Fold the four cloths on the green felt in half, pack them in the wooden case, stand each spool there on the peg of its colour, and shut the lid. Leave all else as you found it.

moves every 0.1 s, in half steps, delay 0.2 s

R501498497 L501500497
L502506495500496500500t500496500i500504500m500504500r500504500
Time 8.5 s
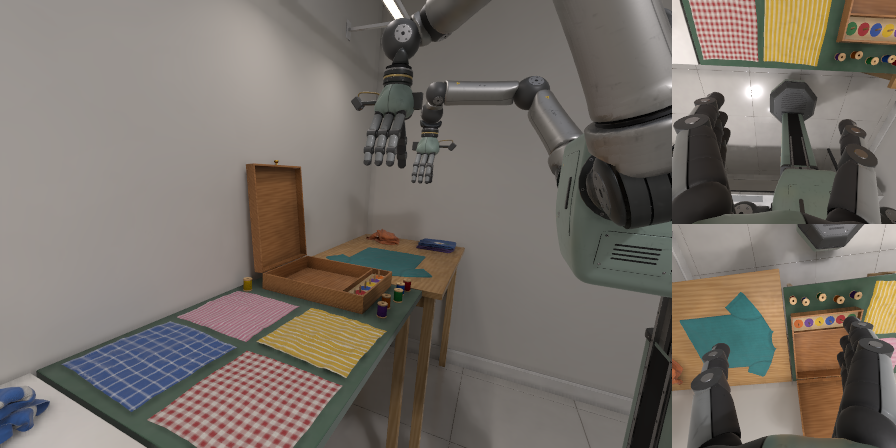C510 R583502546500600499451499413126t500425645i523574647m500574647r477574647e650432513 L527492422500600500549500587126t500576645i523426647m500426647r477426647e559421351

L502514490500488500500t500493500i500507500m500507500r500507500
L503526485500482500500t500490500i500510500m500510500r500510500
L503536480500474500500t500489500i500510500m500510500r500510500
L504542478500470500500t500491500i500510500m500510500r500510500
L503542476500470500500t500493500i500510500m500510500r500510500
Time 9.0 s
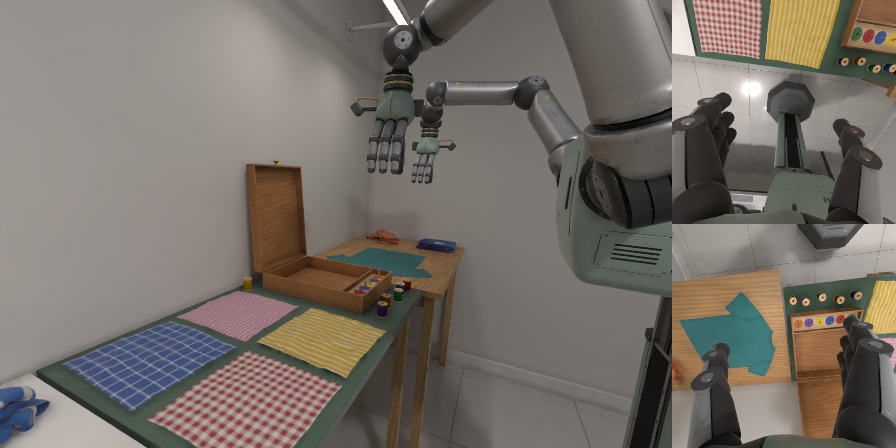C510 R583502547500600499451499413126t500425645i523574647m500574647r477574647e650432513 L527497421500600500539500592114t500567645i523435647m500435647r477435647e557422349

L504542478500470500500t500494500i500511500m500511500r500511500
L502542478501470502500t500494500i500511500m500511500r500511500
L502544478501470502500t500493500i500511500m500511500r500511500
L504542478500470500500t500492499i500511500m500511500r500511500
L504542478500470500500t500491499i500511500m500511500r500511500
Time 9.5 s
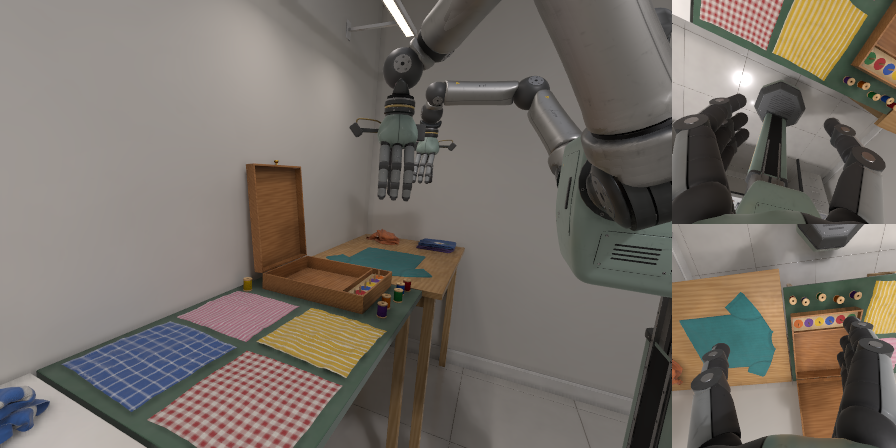C510 R583502546500600499451499413126t500425645i523574647m500574647r477574647e650432513 L528509415499600500511500599088t500557646i523451647m500451647r477451647e549429342

L502542478500470500500t500491500i500512500m500512500r500512500
L505542479500470500500t500490500i500512500m500512500r500512500
L505542479500472500500t500490500i500511500m500511500r500511500e484520486
L502542478500470500500t500490500i500505500m500505500r500505500e484520486
L502542478500470500500t500490500i500504500m500504500r500504500e482522487
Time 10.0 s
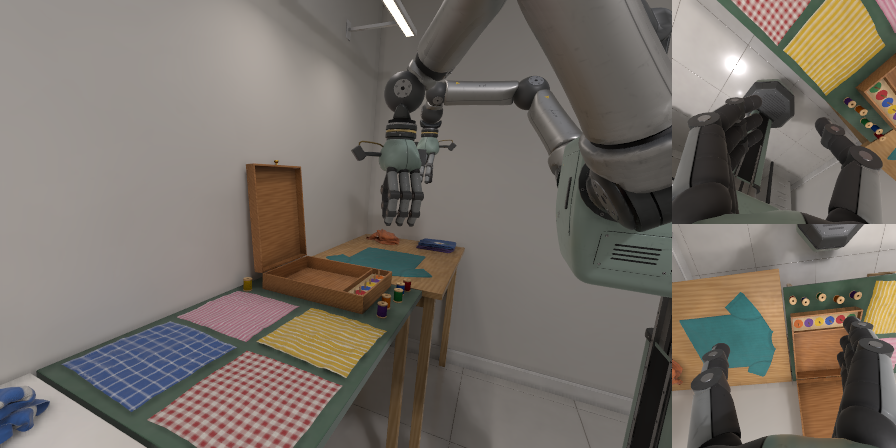C510 R583502546500600499451499413126t500425645i523574647m500574647r477574647e650432513 L529521410499600500482500598059t500545645i523468647m500468647r477468647e542436337

L505542479500472500500t500489500e480524488
L505542479500470500500t500496500e482524487
L503542480500470500500t500491498i500506499m500506499r500506499e483524489
L503544480500470500500t500498500i500501500m500501500r500501500e483524489
L502542478500470500500t500495500e483524489
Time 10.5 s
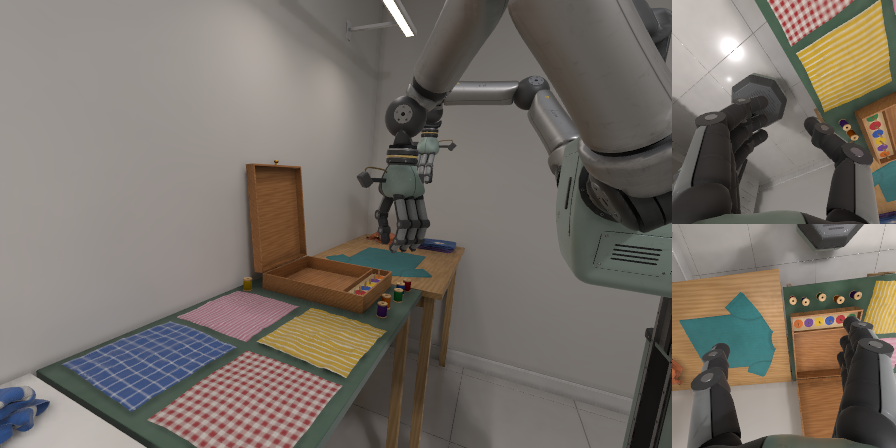C510 R583502546500600499451499413126t500425645i523574647m500574647r477574647e650432513 L529533405500600500455500589042t500533645i523474647m500474647r477474647e538442333

L504542478500470500500i500498500m500498500r500498500e484524490
L505542479500470500500e486524489
L505542479500470500500e485524492
L503542480500470500500
L503542480501470502500
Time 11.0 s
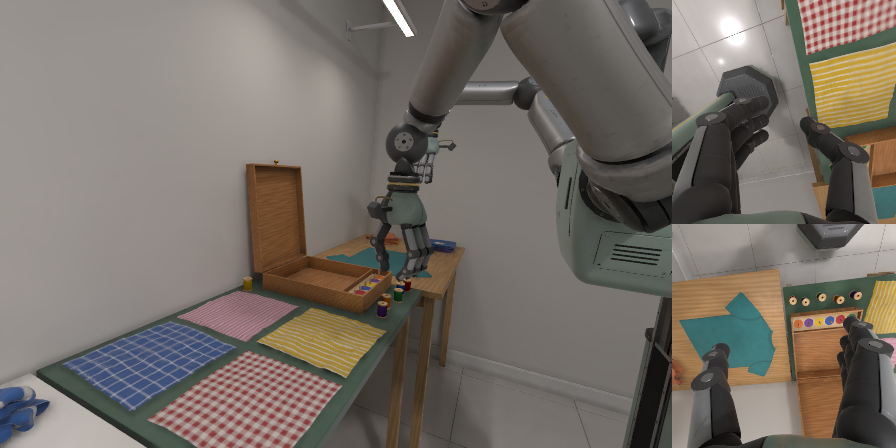C510 R583502546500600499451499413126t500425645i523574647m500574647r477574647e650432513 L530545400500600500432500573036t500528645i523474647m500474647r477474647e534448329

L503538480501474502500
L504534482500476500500
L503526487500480500500
L502518490500486500500
L503510494500492500500e493516499
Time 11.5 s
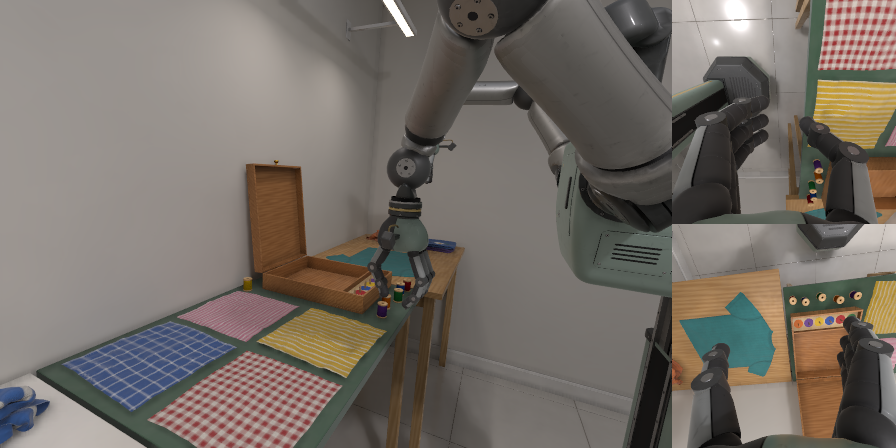C510 R583502546500600499451499413126t500425645i523574647m500574647r477574647e650432513 L530556395500600500415500553036t500528645i523474647m500474647r477474647e530455326

L503504496
hold
hold
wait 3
L504498498
hold
